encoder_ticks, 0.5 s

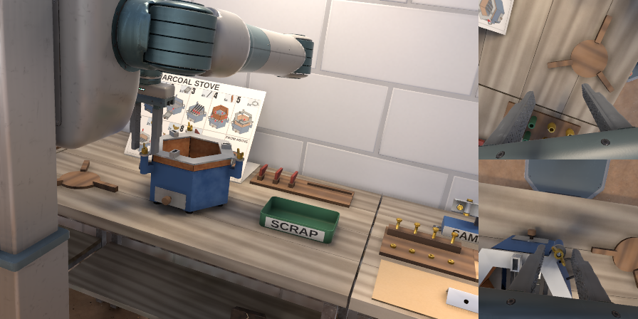R joints 83 15 -95 135 -100 91 -59, 350 -10 168, 0 0 -100, 1 100 0, 46. L joints 105 59 -116 131 -93 75 11, 454 295 187, 0 0 -100, -87 -50 0, 82. Torso joints 753. Base. Camera -647 -620 589, 88 31 -35, 37 -92 11
2987,2216,972,3582,914,3080,1377,46,3238,2717,729,3541,985,2900,2172,82,753,0,0,2048

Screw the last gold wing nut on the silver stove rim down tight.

2987,2216,972,3581,916,3080,1371,19,3238,2716,729,3541,985,2900,2173,82,753,0,0,2048
